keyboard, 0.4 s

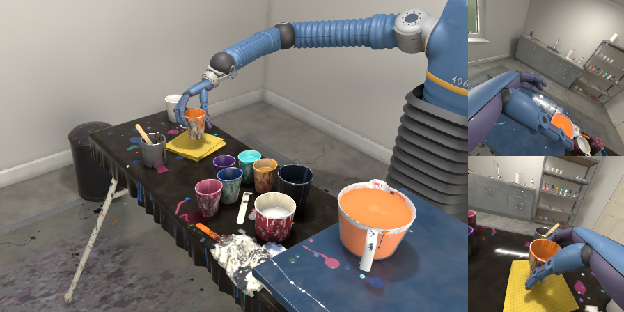R -102 717 1346, 3 82 -57, -91 -22 -35, 70, tips 15 -3 143, 23 83 142, 6 82 143, -10 78 137. L 595 295 762, -90 40 20, 20 -5 98, 116, tips 15 27 139, 23 -111 142, 6 -111 142, -11 -111 137. Camera 809, 2 53 85, 100 -3 0

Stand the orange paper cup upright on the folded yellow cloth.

R> f21 x15
